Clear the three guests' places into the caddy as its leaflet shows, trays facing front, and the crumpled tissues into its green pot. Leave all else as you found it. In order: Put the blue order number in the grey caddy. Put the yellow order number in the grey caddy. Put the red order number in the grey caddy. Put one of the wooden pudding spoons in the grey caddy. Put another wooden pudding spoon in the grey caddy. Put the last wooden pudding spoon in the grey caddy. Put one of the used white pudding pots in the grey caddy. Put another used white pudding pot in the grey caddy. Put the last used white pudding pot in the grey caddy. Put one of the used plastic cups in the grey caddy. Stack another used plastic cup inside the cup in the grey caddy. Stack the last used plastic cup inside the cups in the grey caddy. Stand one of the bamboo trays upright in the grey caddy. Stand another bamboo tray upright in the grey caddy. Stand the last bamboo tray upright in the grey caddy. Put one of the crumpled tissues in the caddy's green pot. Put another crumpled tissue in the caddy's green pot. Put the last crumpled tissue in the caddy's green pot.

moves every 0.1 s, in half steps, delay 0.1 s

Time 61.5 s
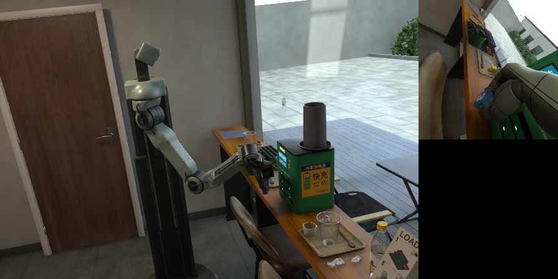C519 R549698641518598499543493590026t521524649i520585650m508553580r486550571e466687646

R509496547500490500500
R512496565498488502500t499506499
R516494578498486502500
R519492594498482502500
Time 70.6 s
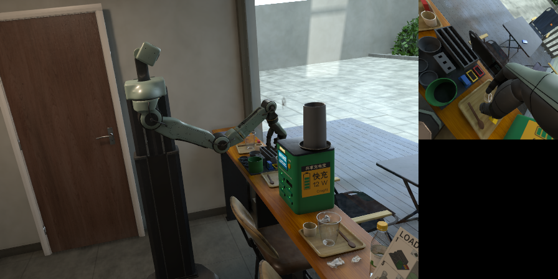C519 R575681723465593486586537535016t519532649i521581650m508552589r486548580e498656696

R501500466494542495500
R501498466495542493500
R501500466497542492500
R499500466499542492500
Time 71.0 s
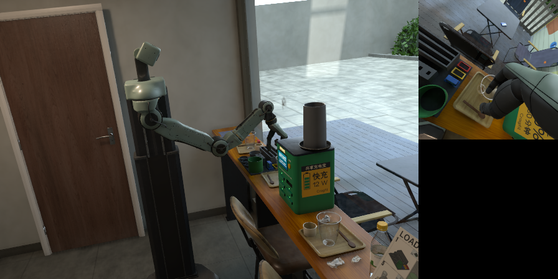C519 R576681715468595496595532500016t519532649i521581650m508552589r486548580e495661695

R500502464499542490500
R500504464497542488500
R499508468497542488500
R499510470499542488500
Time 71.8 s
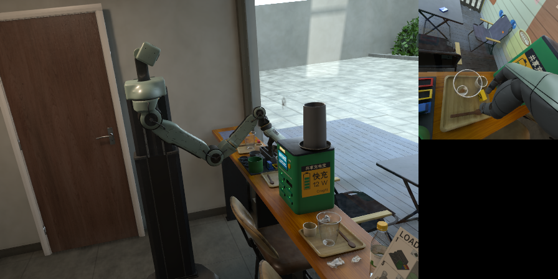C519 R577686702492599513580514441016t519532649i521581650m508552589r486548580e487673692

R496522476502540482500
R496524478502540482500
R496526478502538480500
R496528478502536478500
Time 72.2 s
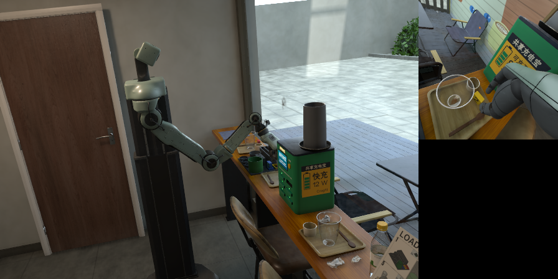C519 R577690697509599515562506422016t519532649i521581650m508552589r486548580e480679691

R498530482504534480500
R500530484504532480500
R501532486504528482500
R503534490501522486500
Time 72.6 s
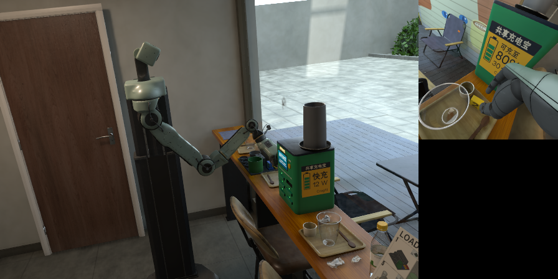C519 R578698693528595513540501408016t519532649i521581650m508552589r486548580e473684691

R507536495501514492500
R510536499501508494500
R506524501
hold
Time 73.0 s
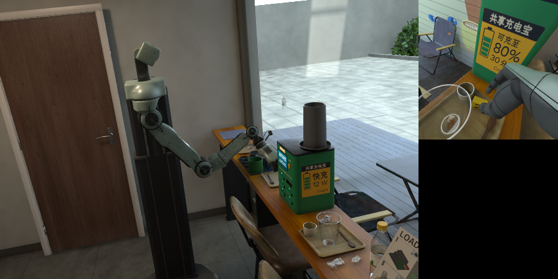C519 R580704693532594512535500406016t519532649i521581650m508552589r486548580e471686691

hold
hold
R504512502500498500500
R510524503
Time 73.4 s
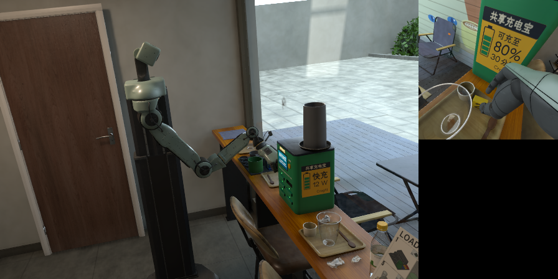C519 R580706693532594512536500407016t519532649i521581650m508552589r486548580e471686691

R510528503500498500500
R510526503
R508522503
R506514503
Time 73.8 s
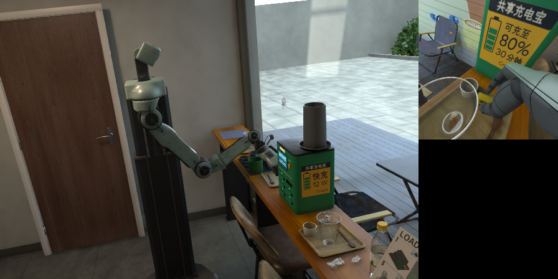C519 R582711694532594512536500407016t519532649i521581650m508552589r486548580e471686691

R502508500
hold
hold
hold
Rt500503500i500496500
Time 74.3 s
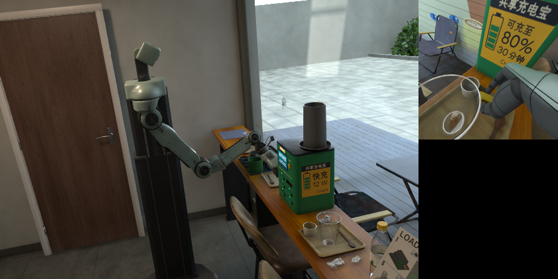C519 R582712694532594512536500407016t519532649i521580650m508552589r486548580e471686690

Rt500505500i500495500
Ri500495500
Rt500504500i501495500
Rt500504500i501495500
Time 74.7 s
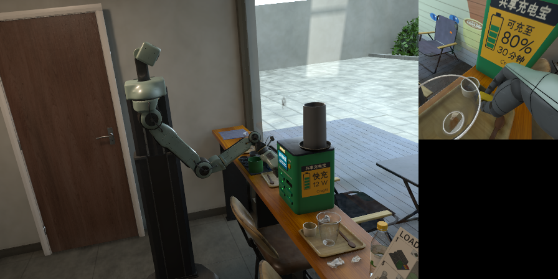C519 R582712694532594512536500407008t520536649i521575650m508552589r486548580e470686690

Rt500504500i501495500
Rt500502499i500497499
Rt500505498i500494498m500500498r500500498
Rt501509497i501491497m500500496r500500496
Rt501510497i502491497
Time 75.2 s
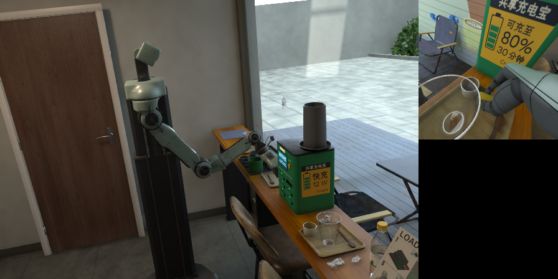C519 R582712694532594512536500407006t520538648i521573650m508552587r486548578e470686690

Rt501510498i502490497m500500496r500500496
Rm500500496r500500497
Rm500500496r500500497
Rm500500496r500501497
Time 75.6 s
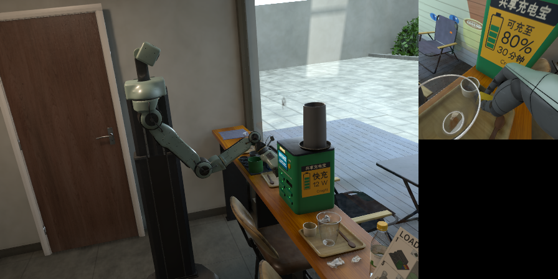C519 R582712694532594512536500407005t520538649i522572650m508552583r486548574e471686690

hold
R496492500t501508498i501492498m500500496r500501497
R492476497t501507498i500493498r500501497
R486460495t501506498i500494498m500501497
